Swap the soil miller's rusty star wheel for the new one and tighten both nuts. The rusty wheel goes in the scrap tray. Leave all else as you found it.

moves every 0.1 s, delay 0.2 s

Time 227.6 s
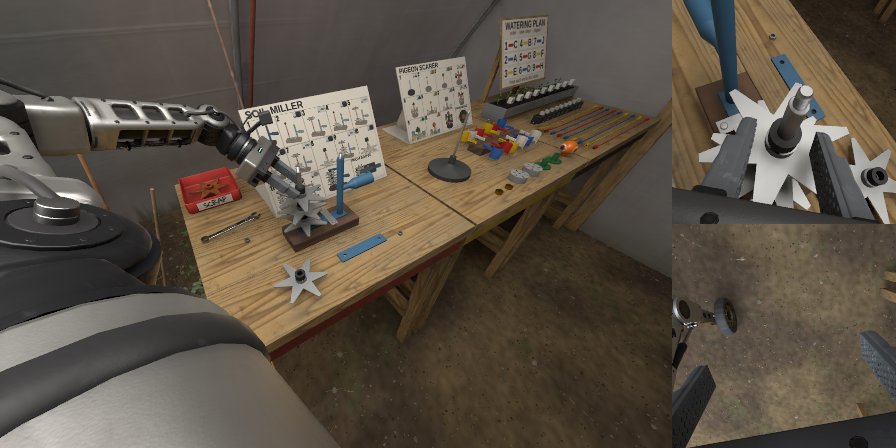C543 R623555158500600500574500433110e607511227 L478584372576564493490500400042e404527316 E542543

L488497470
L492507457
L498515450
L503523451
L511532459
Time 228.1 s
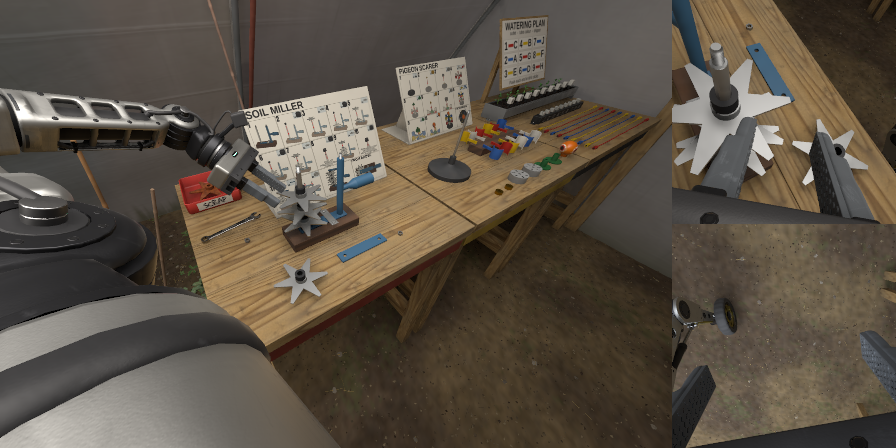C543 R623555158500600500574500433110e607511228 L471582357576565493491501400042e397521304 E542543

L518539467
L522542474
L521540480
L514533488
L506525495
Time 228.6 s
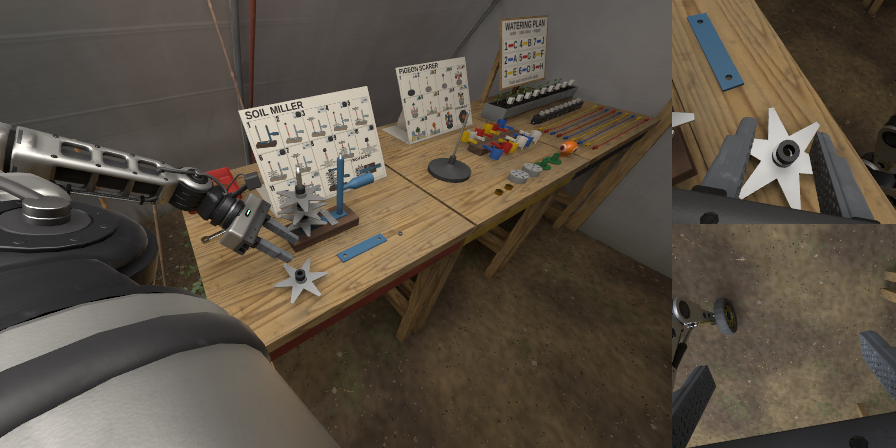C543 R623555158500600500574500433110e607511227 L480602337576564493490500400042e396520302 E542543

L501514498500499500500
hold
L500500500
hold
L500501500
L500508500
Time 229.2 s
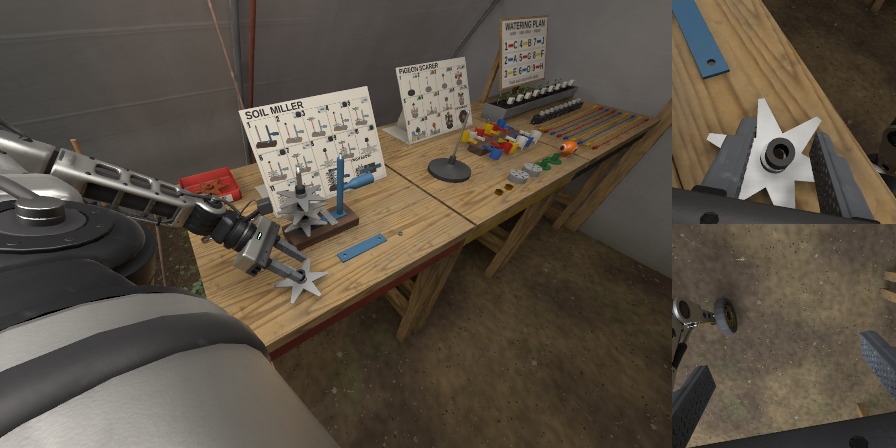C543 R623555158500600500574500433110e607511227 L483611335576564493491500400042e398526308 E543543

L500514501
L501516501
L500516500
L500509500
L500503500500500500460
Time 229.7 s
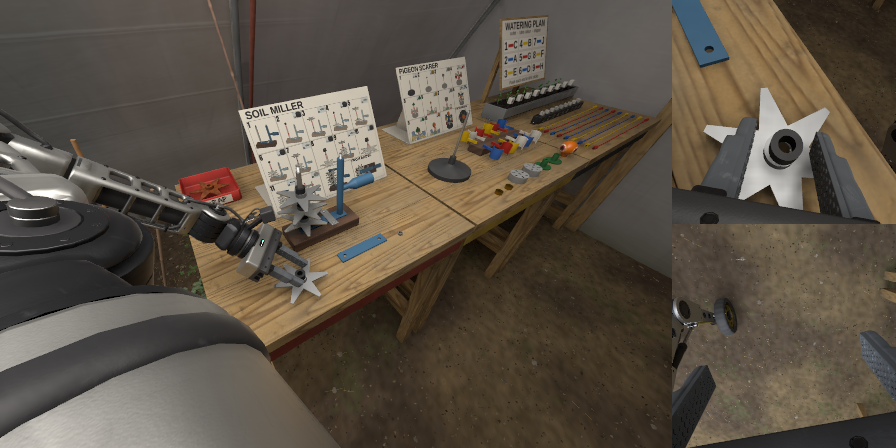C543 R623555158500600500574500433110e607511227 L483617335576564493491500400042e400528311 E543543

L500500500500500500460
L500500500500500500475
hold
L500497500
L500483500
L500466500
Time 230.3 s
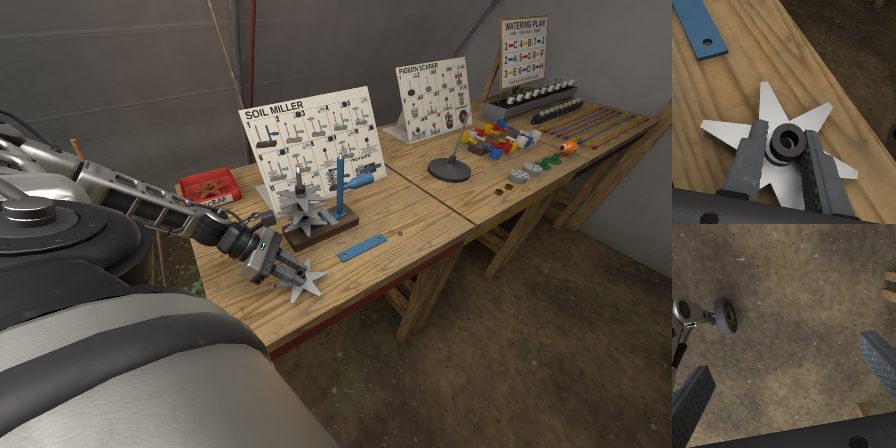C543 R623555158500600500574500433110e607511227 L483618335576564493491500400025e401529312 E542543

L501452501
L503444502e489478476
L503441503
L504439505
L504439509
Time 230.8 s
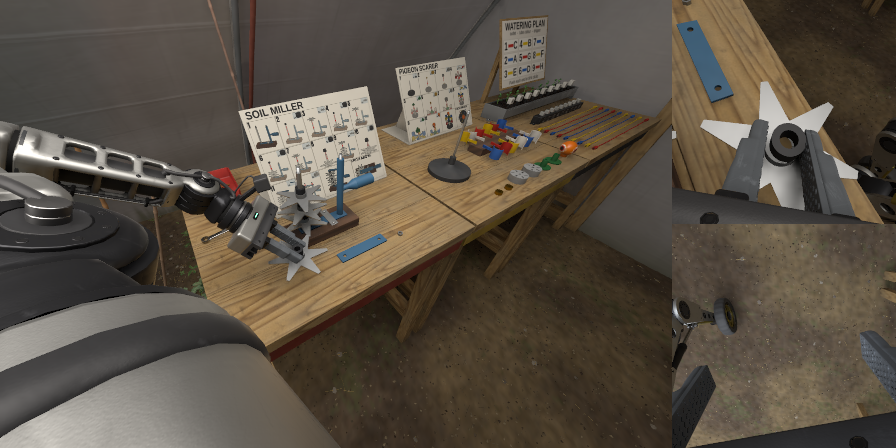C543 R623555158500600500574500433110e607511227 L483596335576565493491500400025e396521303 E542543

L503441516
L500451529
L498462543500501499500
L497475554
L496486557
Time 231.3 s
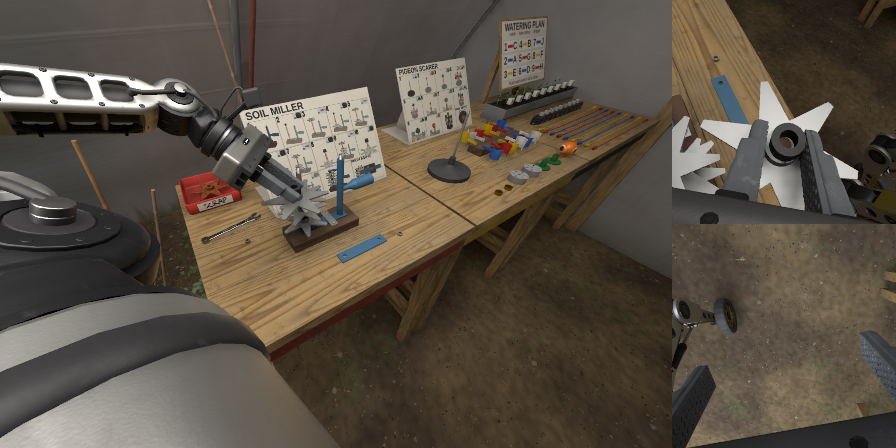C543 R623555158500600500574500433110e607511228 L484566346576565493491500400025e395514297 E542543

L496494548
L497500535
L499508520
L500513508
L500510502
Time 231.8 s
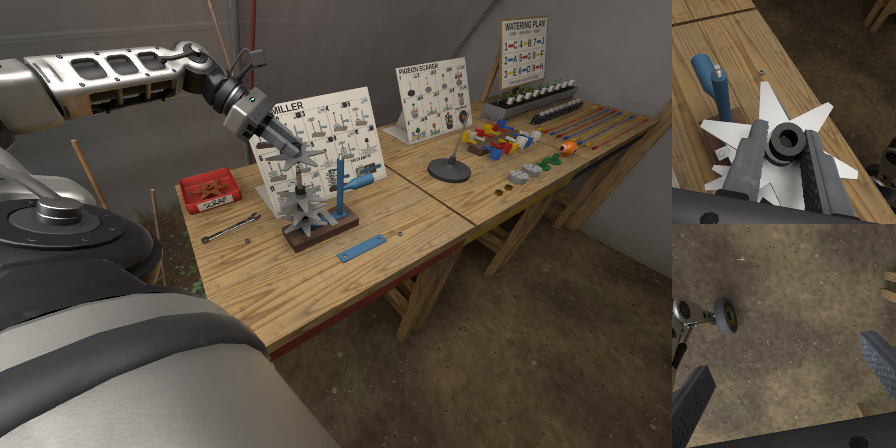C543 R623555158500600500574500433110e607511227 L482560371576564492490500401025e402523313 E543543

hold
hold
hold
L499504499
L499509499
L500510500
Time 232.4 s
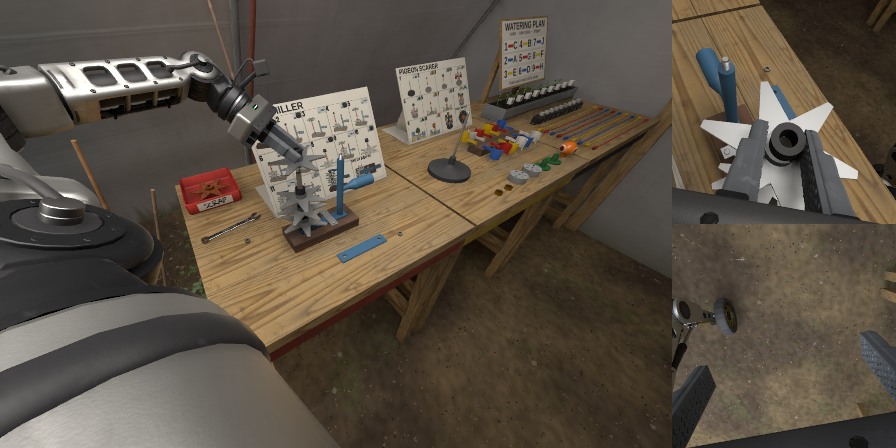C543 R623555158500600500574500433110e607511227 L482564372576564493490500400025e403524314 E542543

L500508500
L500506500
L500506500
hold
hold
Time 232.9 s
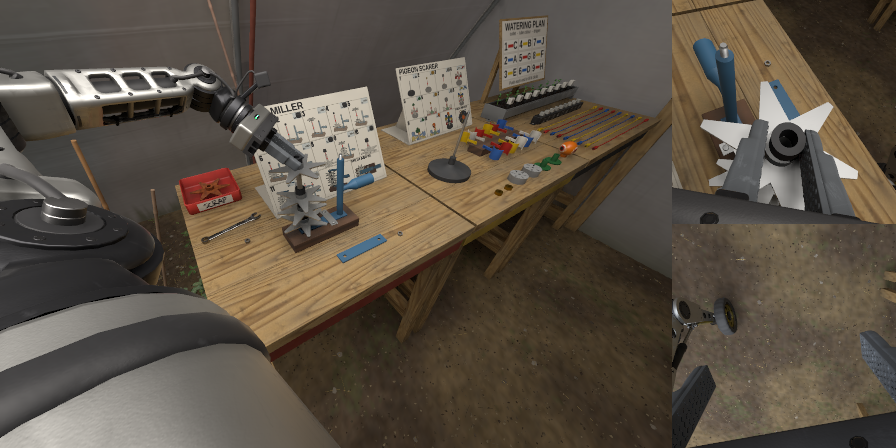C543 R623555158500600500574500433110e607511227 L482569372576564493490500400025e403524314 E542543

hold
L500506500
L500513500
L500515500
L500515500
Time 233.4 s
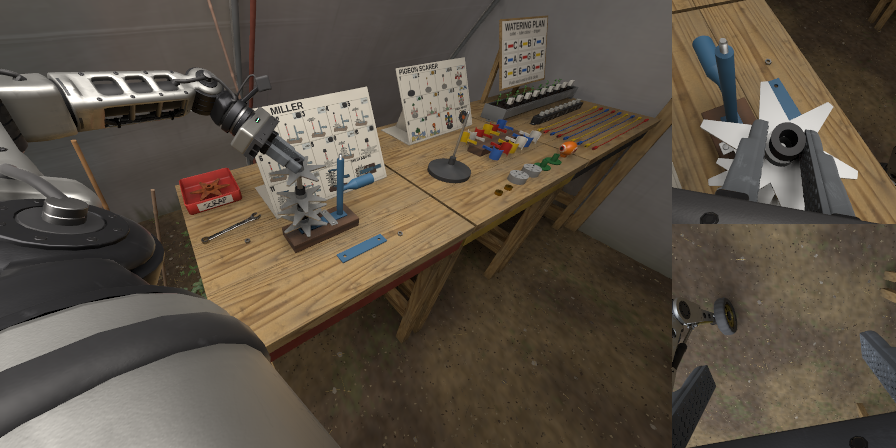C543 R623555158500600500574500433110e607511228 L482571372576564493490500400025e403524315 E542543

L500513500
L500510499
L500505500
hold
hold
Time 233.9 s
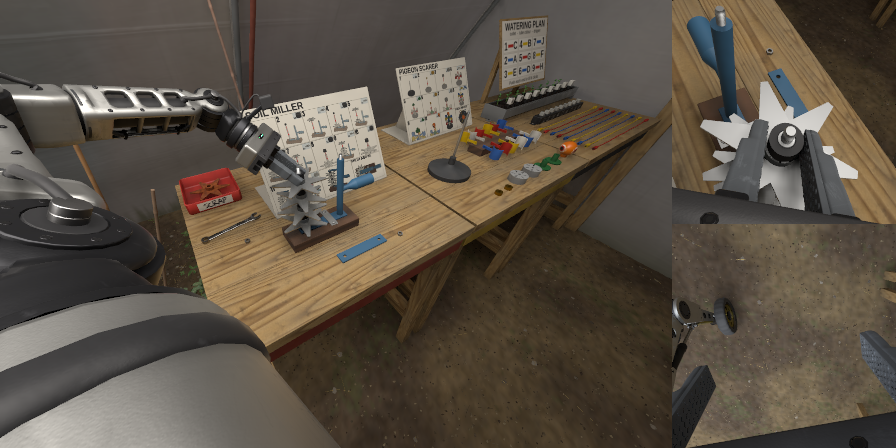C543 R623555158500600500574500433110e607511227 L482578372576564493490500400025e404525316 E542543

hold
L500501500500500500517
hold
L500501500
hold
L494494500
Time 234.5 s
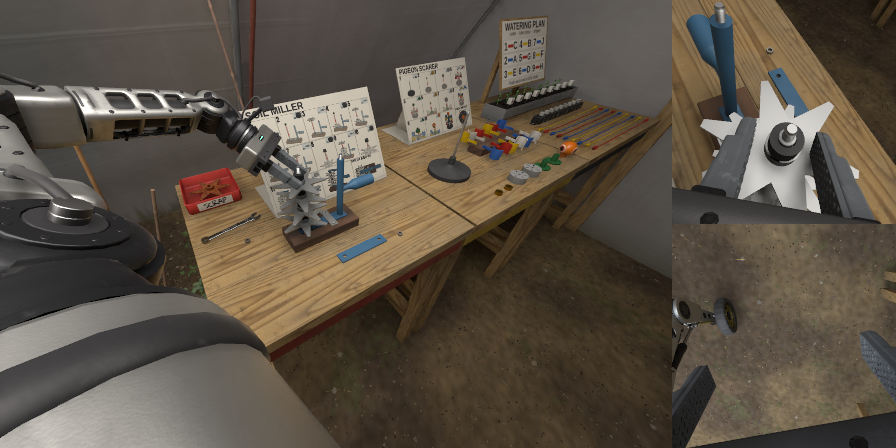C543 R623555158500600500574500433110e607511227 L482579372576564492490500400042e404525316 E542543

L484484501
L484476502500498500500
L494475501500496500500
L511481499500494502504
L529488498500491504500
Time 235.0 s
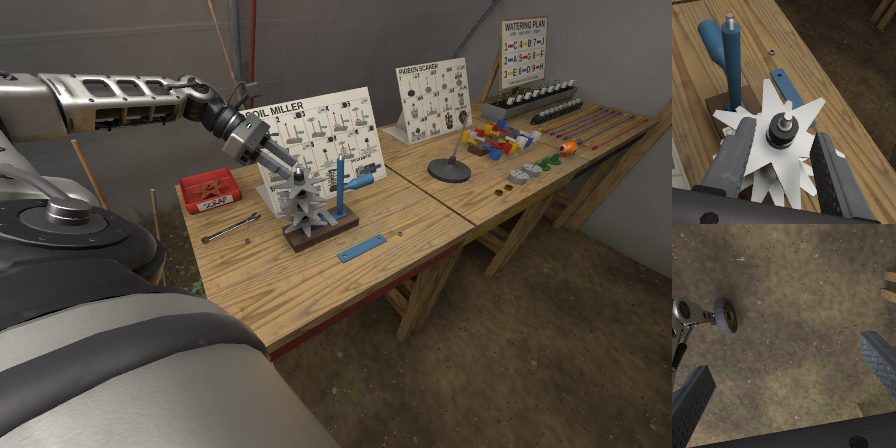C543 R623555158500600500574500433110e607511228 L477571372577564494492500400042e402523313 E543543

L541500495500491509500
L546516492499492515500
L548526491498493519500
L548529491498493520500
L546531492498491521500
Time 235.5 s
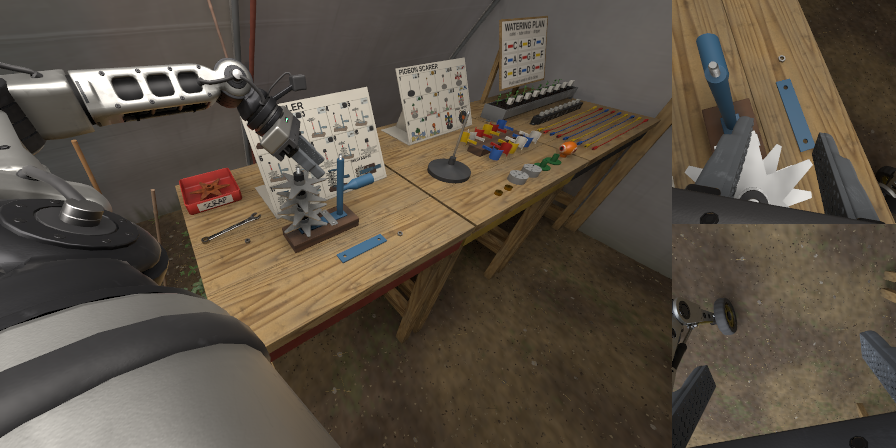C543 R623555158500600500574500433110e607511228 L496572369564577504507499400046e405525317 E542543

L543534492498489522500e562541534
L535541493496486523500e561530526
L523549494495483522500
L511555494494481520500
L503556495493480518500
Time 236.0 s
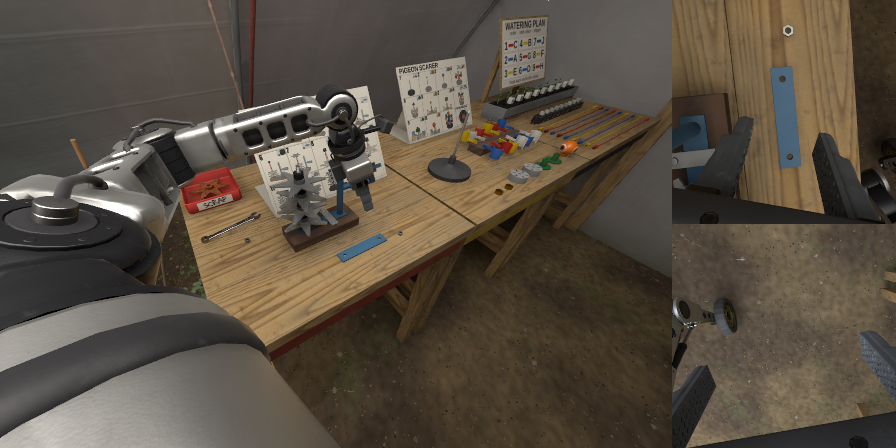C543 R623555158500600500574500433110e607511227 L518591365526596506527499404046e434548336 E542543

L499548496494484513500
L499536498497491507500
L499522499499496503500
L499509499
hold
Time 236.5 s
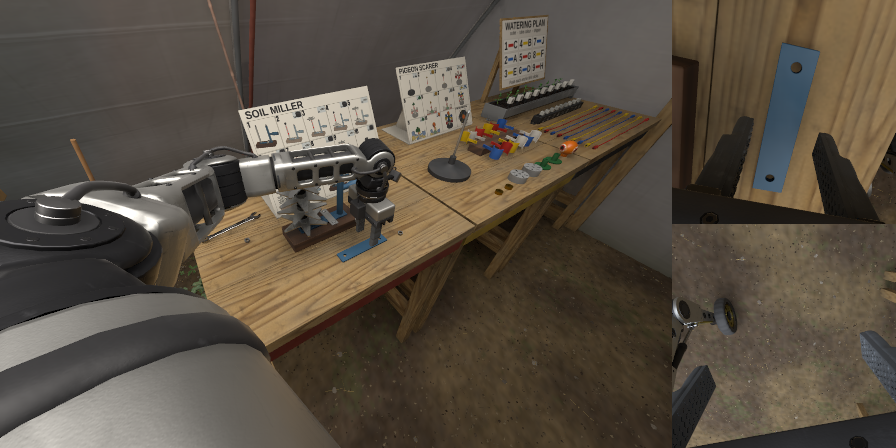C543 R623555158500600500574500433110e607511227 L520617363500600500553500415046e452558337 E542543

L500500501
hold
hold
L501506500
L501512500
L500515500
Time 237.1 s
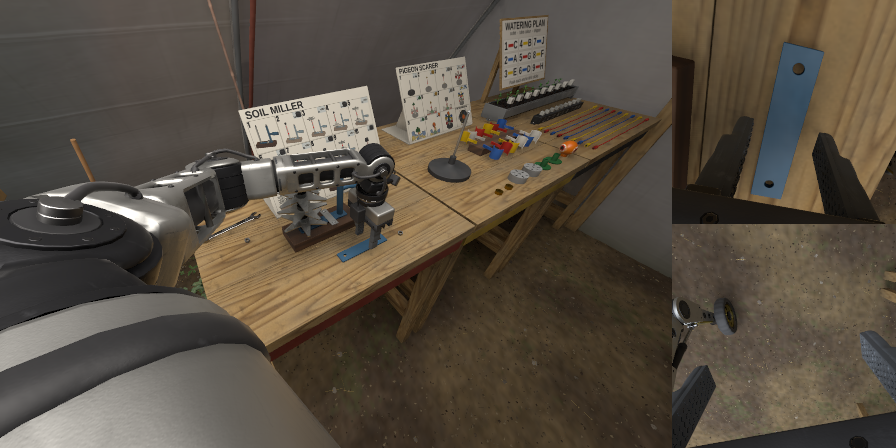C543 R623555158500600500574500433110e607511227 L520618363500600500553500415046e453559337 E542543

L500513500
L499507500
L500502500500500500460
L500500500500500500460
L500500500500500500460
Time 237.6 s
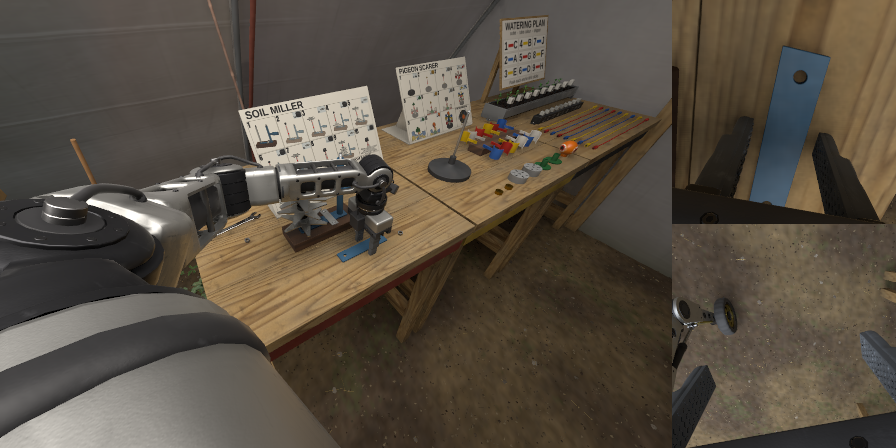C543 R623555158500600500574500433110e607511227 L520624363500600500553500415046e453561336 E542543

hold
L500498500
L500485500
L500469501
L499456503
L497449505
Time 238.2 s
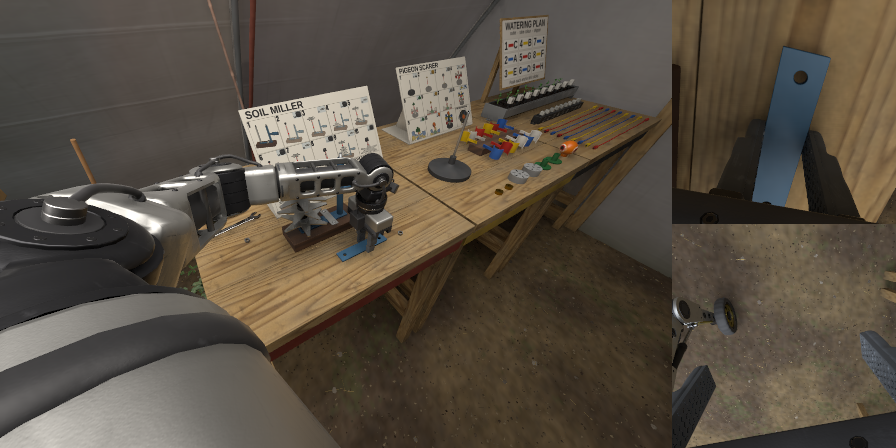C543 R623555158500600500574500433110e607511227 L520622363500600500553500415029e453560336 E542543

L496446507500500500500
L496444508
L494444508
L489446510e497475505
L479451514e489469504
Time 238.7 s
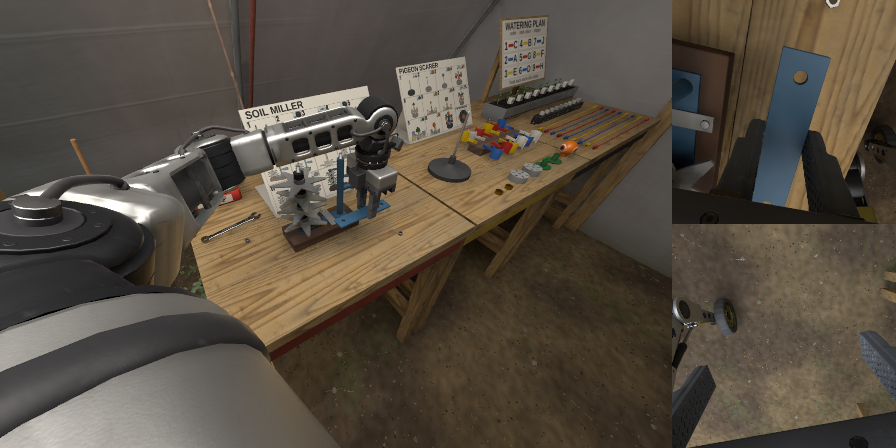C543 R623555158500600500574500433110e607511227 L518594366500600500553500415029e452550340 E543543

L470457518e482470501
L463465521e478475498
L461474521e477480496
L466486518
L476497513
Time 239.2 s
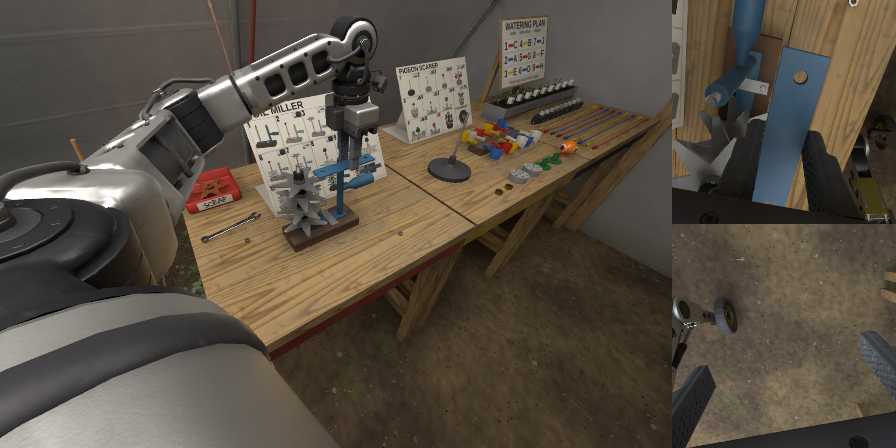C543 R623555158500600500574500433110e607511227 L505568374500600500553500415029e445535341 E543543

L487507508
L495512503
L499508501
L500503500
hold
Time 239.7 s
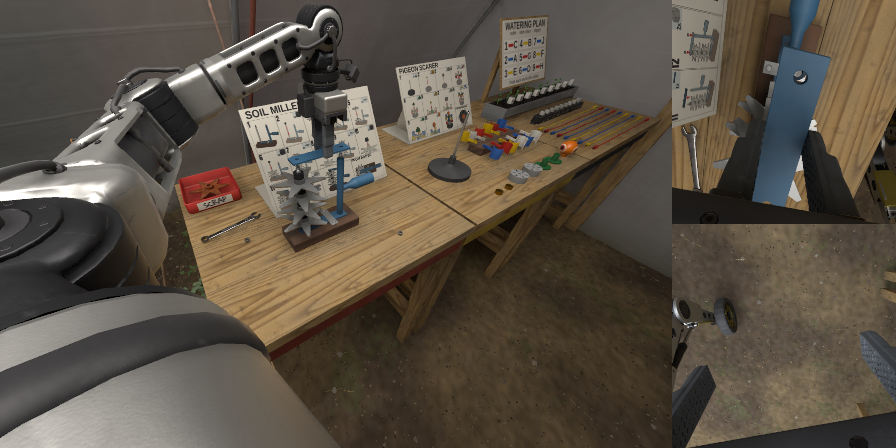C543 R623554158500600500574500433110e607511227 L493568380500600500553500415029e438533339 E542543

hold
L500502500
L500505500
L500506500500499500500
L500505500
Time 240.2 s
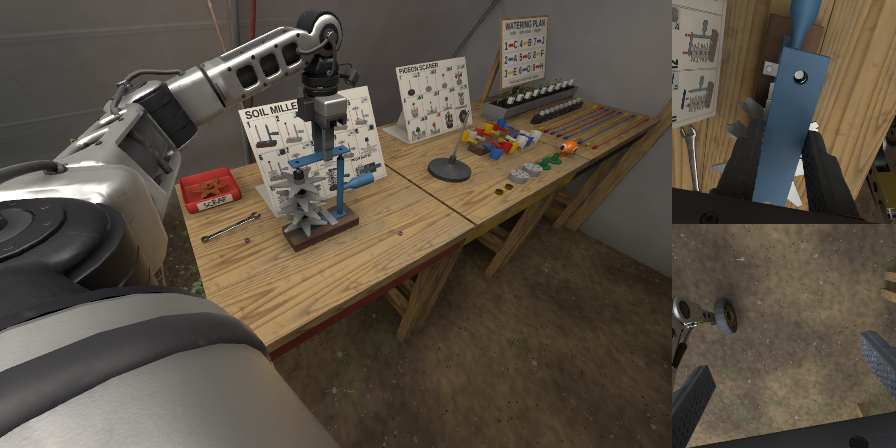C543 R623555158500600500574500433110e607511227 L493569380500600500553500415029e438534339 E543543

hold
hold
hold
L500504500
L500507500
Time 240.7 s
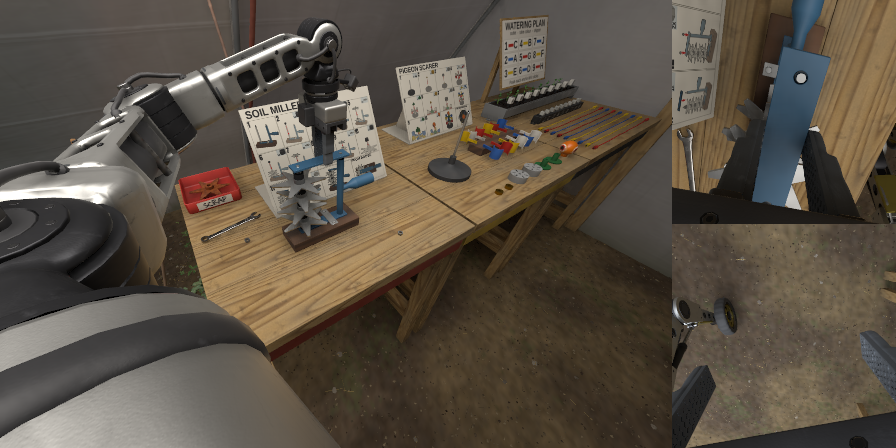C543 R623555158500600500574500433110e607511227 L493571380500600500554500416029e437534339 E542543

L499505500
hold
L500500500
hold
L500500500500500500517
hold
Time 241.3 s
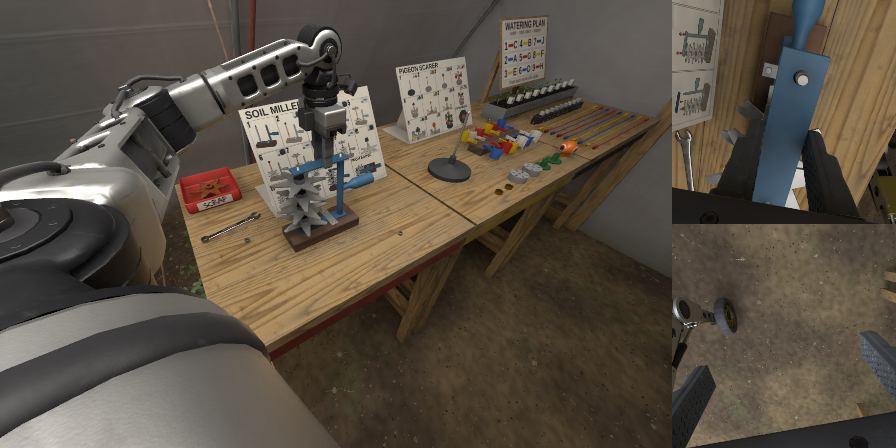C543 R623555158500600500574500433110e607511227 L493573380500600500554500416029e437535339 E542543

hold
hold
L500498500
L502487499500502500500
L505477497500505500500
L513482491500513500500
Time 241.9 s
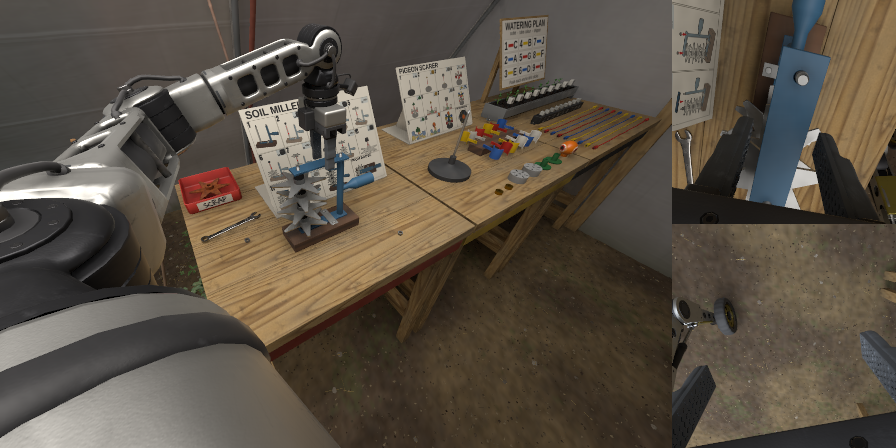C543 R623555158500600500574500433110e607511227 L493573380500600500554500416046e437535339 E542543

L522495484500523500480
L534510480500532500500
L542522479500537500500
L543534487500532500500
L540542497500524500500
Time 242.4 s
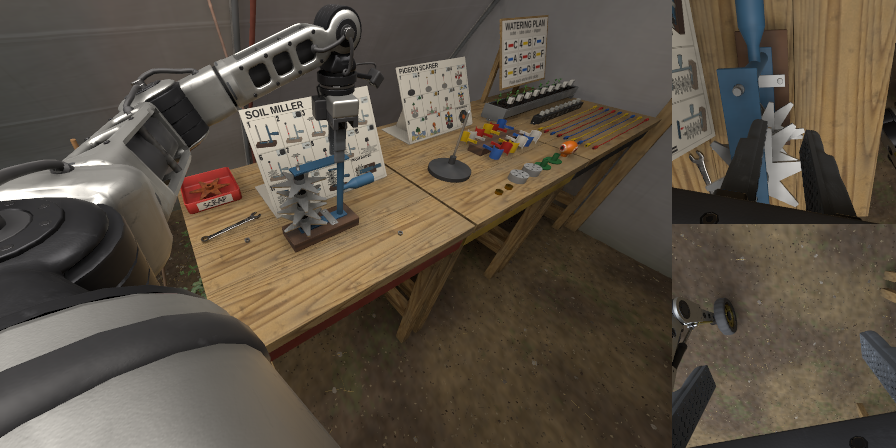C543 R623554158500600500574500433110e607511227 L506570373500600500515500401026e446535341 E543543

L539546503500520500500
L538547505500518500500
L538547505500517500500
L537547505500517499500
L536545505500516499500
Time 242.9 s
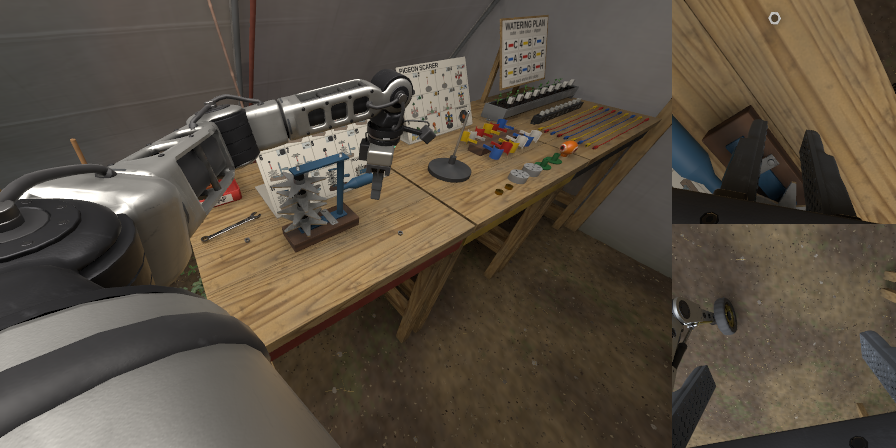C543 R623555158500600500574500433110e607511227 L526591372499600500474500404026e461542342 E543543

L533542506501515499500
L522535504501510500500
L510527502501505500500
L503515502
hold
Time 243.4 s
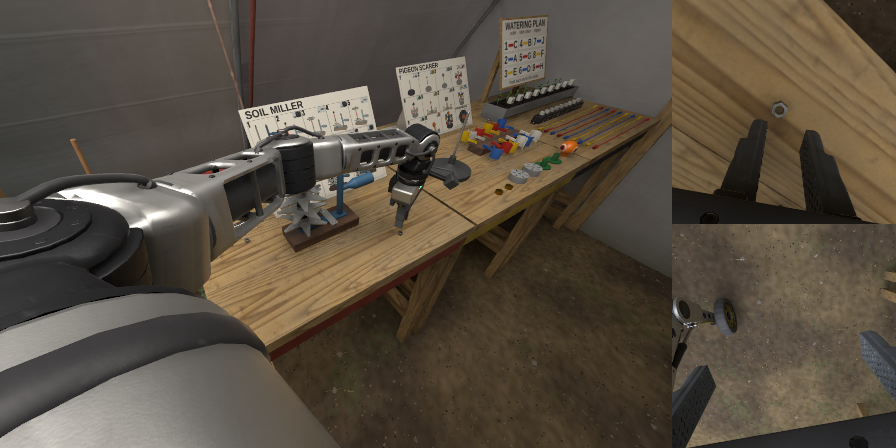C543 R623555158500600500574500433110e607511227 L544614374499600499447499415026e483551337 E542543

hold
hold
L500506500
L499512500500501500500
L499514500
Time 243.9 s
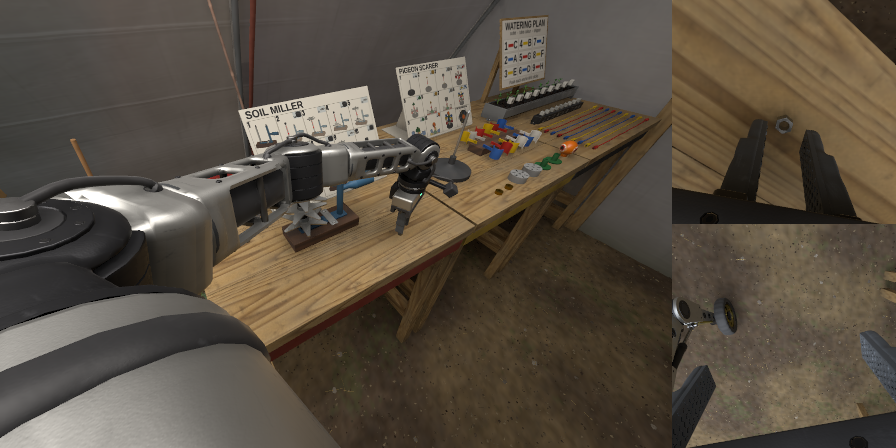C543 R623555158500600500574500433110e607511227 L545618374500600500446500416026e485552336 E542543

L500512500500500500497
hold
L501502500500500500477
L500500500
hold
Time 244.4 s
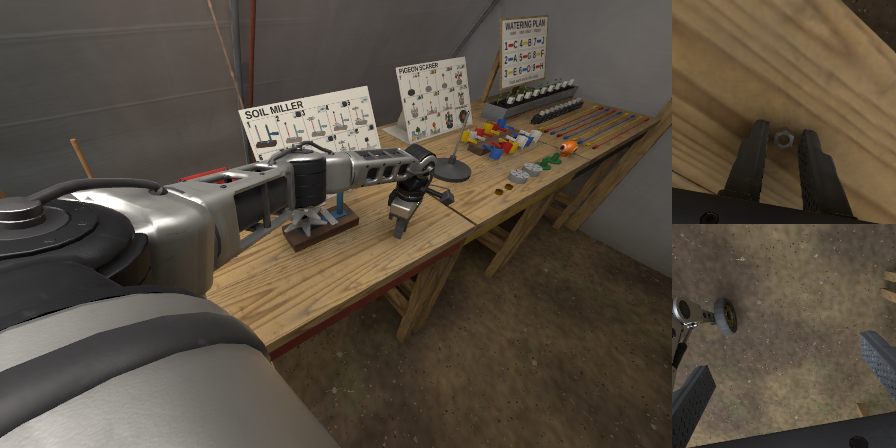C543 R623555158500600500574500433110e607511227 L545624374500600500445500416012e486554335 E542543

hold
L500497500
L499483500500498500500
L497468501500493499500
L491461504500477499500
L483460506500462500500
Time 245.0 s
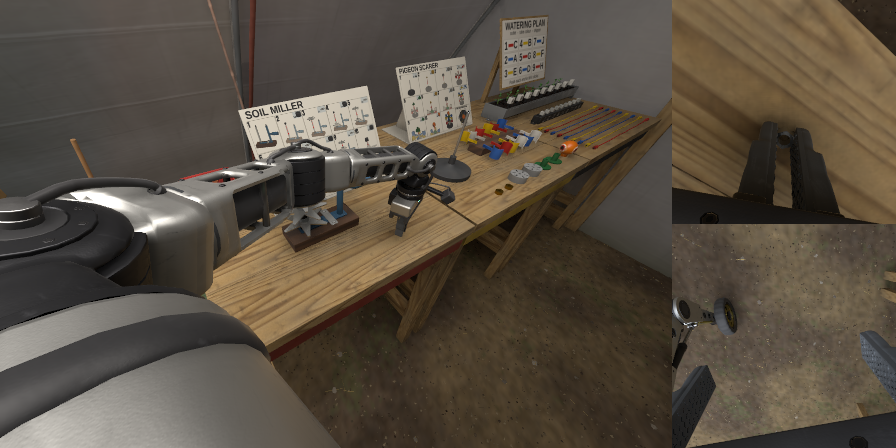C543 R623555158500600500574500433110e607511227 L544621374500600500446500416012e485553336 E542543

L480462506499453501500
L479464507499450500500
L478465507500449500500
L478465507500448500500
L479465507500448500500
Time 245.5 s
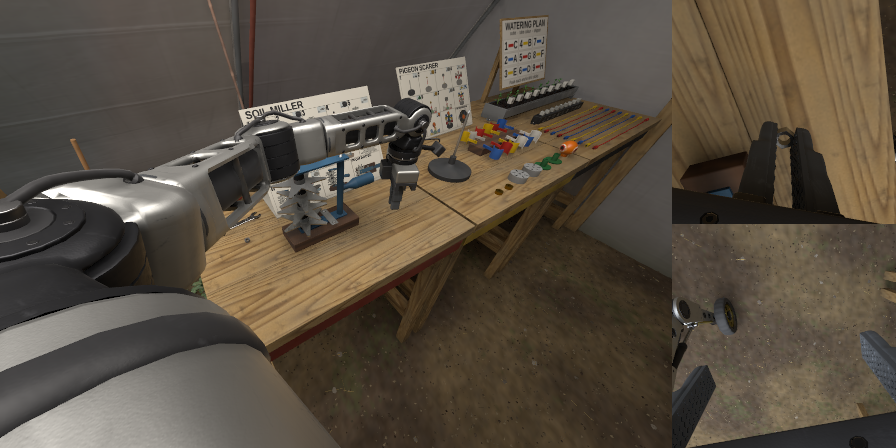C543 R623555158500600500574500433110e607511227 L534598378500600500524500403012e471544341 E542543

L479465508499449500500
L478466507499449500500
L478468507500449501500
L479471507500449501500
L480475507500448500500
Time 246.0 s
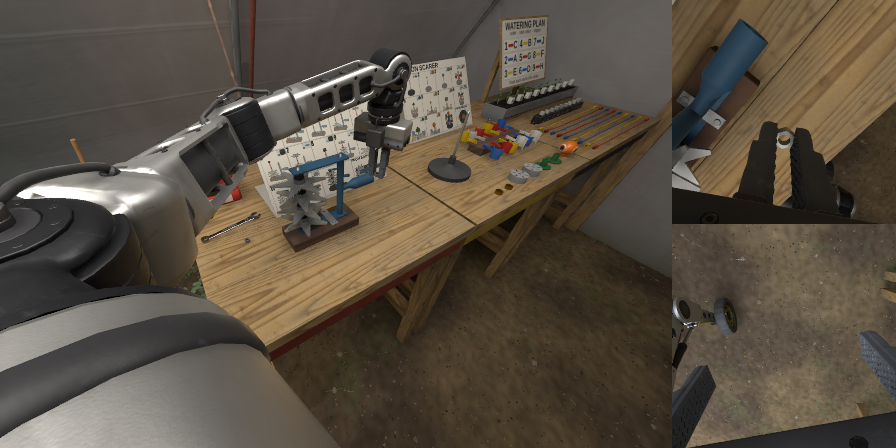C543 R623555158500600500574500433110e607511227 L524580381501600500591499458012e464539343 E542543

L480480506500448500500e487490500
L480485505500449500500e485488500
L480490504500449500500
L481493504500450500500
L483496504499454500500
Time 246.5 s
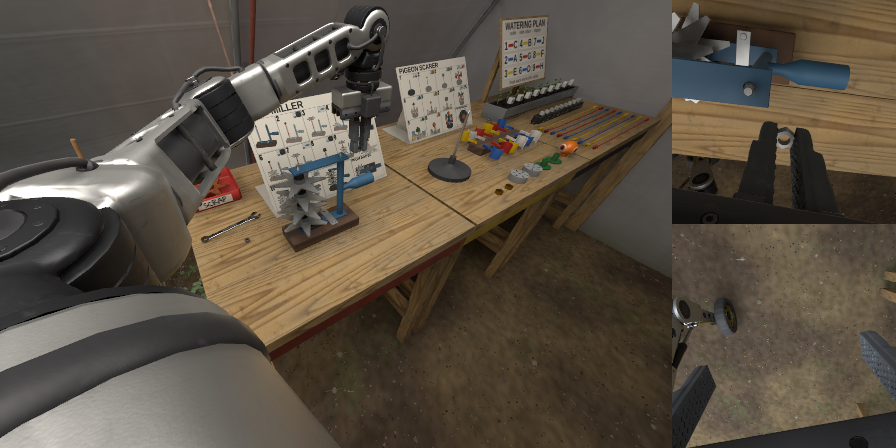C543 R623554158500600500574500433110e607511227 L512567385500600501585500553012e457533343 E542543

L486500503499460500500
L491507502500474500500
L496513501500489500500
L499510500500497500500
hold
